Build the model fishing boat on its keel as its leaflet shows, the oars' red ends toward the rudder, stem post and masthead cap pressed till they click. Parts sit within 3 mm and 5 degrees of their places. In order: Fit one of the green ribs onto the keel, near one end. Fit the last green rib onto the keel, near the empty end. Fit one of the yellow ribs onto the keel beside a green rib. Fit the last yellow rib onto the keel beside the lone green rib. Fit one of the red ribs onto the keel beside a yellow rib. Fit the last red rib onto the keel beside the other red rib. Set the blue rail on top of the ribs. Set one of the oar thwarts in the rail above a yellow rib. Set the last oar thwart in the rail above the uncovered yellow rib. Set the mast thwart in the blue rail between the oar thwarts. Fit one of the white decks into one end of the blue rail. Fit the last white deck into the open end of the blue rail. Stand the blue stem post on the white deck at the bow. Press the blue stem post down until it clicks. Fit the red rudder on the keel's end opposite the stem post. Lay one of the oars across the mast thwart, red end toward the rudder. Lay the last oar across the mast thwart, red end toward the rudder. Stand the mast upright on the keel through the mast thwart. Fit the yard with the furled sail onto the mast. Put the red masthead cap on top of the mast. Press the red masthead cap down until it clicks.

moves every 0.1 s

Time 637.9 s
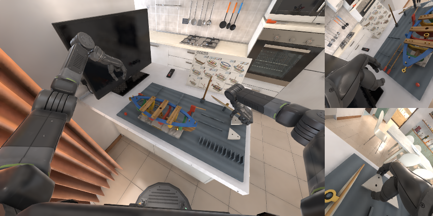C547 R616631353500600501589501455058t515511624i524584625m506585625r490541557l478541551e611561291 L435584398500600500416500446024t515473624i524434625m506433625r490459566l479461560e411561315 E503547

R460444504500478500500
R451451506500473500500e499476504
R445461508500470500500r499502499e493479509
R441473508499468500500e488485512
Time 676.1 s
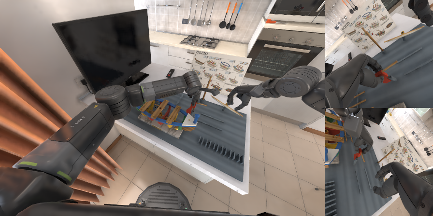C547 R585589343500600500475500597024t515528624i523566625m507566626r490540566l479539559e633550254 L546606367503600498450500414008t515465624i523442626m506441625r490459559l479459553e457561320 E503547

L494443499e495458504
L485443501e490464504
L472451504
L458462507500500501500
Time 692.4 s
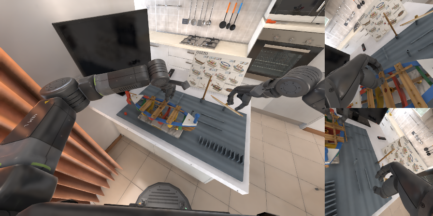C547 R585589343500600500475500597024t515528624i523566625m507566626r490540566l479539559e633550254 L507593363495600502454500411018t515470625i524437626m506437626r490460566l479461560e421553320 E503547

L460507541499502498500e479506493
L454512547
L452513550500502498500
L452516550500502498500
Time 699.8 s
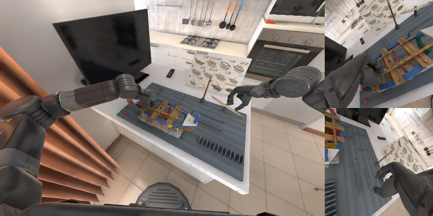C547 R585589343500600500475500597024t515528624i523566625m507566626r490540566l479539559e634549254 L483604356503600499452500412005t516464625i524445625m507444626r490459562l479460556e396561307 E503547

L499500499
hold
hold
Lt500495499
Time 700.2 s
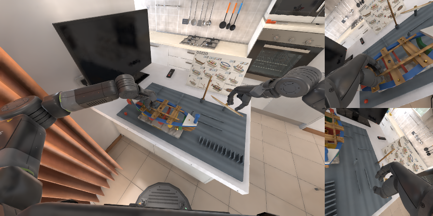C547 R585589343500600500475500597024t515528624i523566625m507566626r490540566l479539559e634549254 L483605356503600499452500412005t516464625i524445625m507444626r490459562l479460556e396561307 E503547

hold
hold
L499496499
L499493499
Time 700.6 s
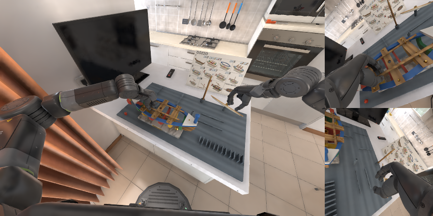C547 R585589343500600500475500597024t515528624i523566625m507566626r490540566l479539559e634549254 L483604356503600499452500412005t515464625i524445625m507444626r490459562l479460556e396561307 E503547

L499491499
L499491499
hold
hold
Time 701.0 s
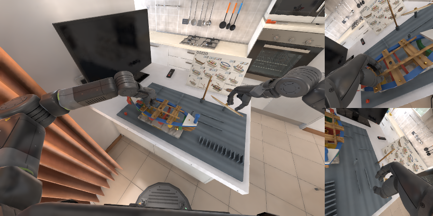C547 R585589343500600500475500597024t515528624i523566625m507566626r490540566l479539559e634549254 L483602356503600499452500412005t515464625i524445625m507444626r490459562l479460556e396560307 E503547

hold
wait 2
L500500498501500501500
L500501497501500502500
L500503497
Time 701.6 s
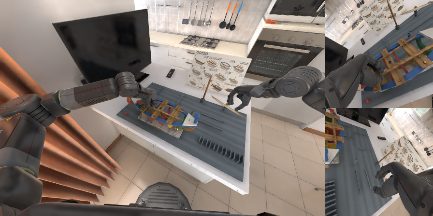C547 R585589343500600500475500597024t515528624i523566625m507566626r490540566l479539559e634549254 L483602356501600500452500413005t515464625i524445625m507444626r490459562l479460556e396560308 E503547

L499504498
L499505499
L499504499
L499502499
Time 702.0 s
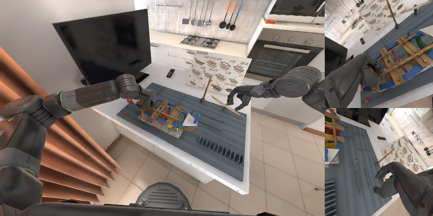C547 R585589343500600500475500597024t515528624i523566625m507566626r490540566l479539559e634549254 L483604356501600500452500413005t515464625i524445625m507444626r490459562l479460556e396561307 E503547

hold
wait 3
L499501498
L500502498t500496499i499502500
Lt500499500i500501500m500501500
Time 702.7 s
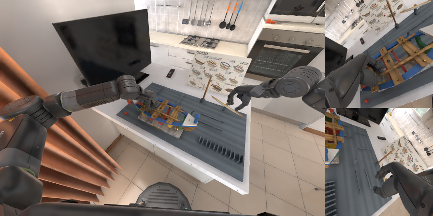C547 R585589343500600500475500597024t515528624i523566625m507566626r490540566l479539559e634549254 L483605356501600500452500412005t515464625i524444625m507444626r490459562l479460556e396562307 E503547

Lt500501500i500499500m500499500
Lt500501500m500498500
Lt500502500i500498500m500497500
Lt500503500i500497500m500497500
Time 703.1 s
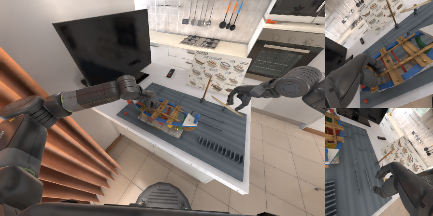C547 R585589343500600500475500597024t515528624i523566625m507566626r490540566l479539559e634549254 L484605356501600500452500412008t515466625i524443625m507442626r490459562l479460556e396562307 E503547

Lt500505500i500494500m500494500r500500501l500500501
Lr500500502l500500502
hold
Lt500500499r500500502
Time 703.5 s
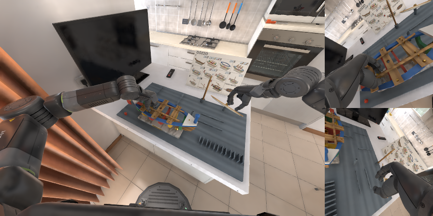C547 R585589343500600500475500597024t515528624i523566625m507566626r490540566l479539559e634549254 L484605356501600500452500413019t515470625i524437625m507436626r490459564l478460558e396562307 E503547

Li500499500m499500500r500500502l500500501
hold
Lr500500502
Ll500501501
hold
Ll501501501
R498496503 L499495499
R497491510 L499488499
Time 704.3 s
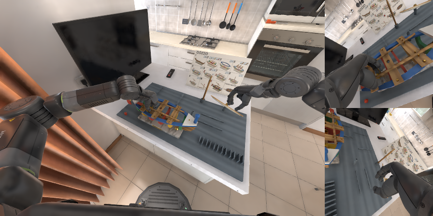C547 R585589344500600500475500597024t515528624i523566625m507566626r490540566l479539559e633549254 L484605356501600500452500412018t515470624i524437625m506436626r491459566l479461560e396561308 E503547

R495487524 L498481500t500503500i500497500m500498500
R493488540 L496478501500501499500
R491488555501500499500 L488479508500503500500
R490488565 L479484517500506500500
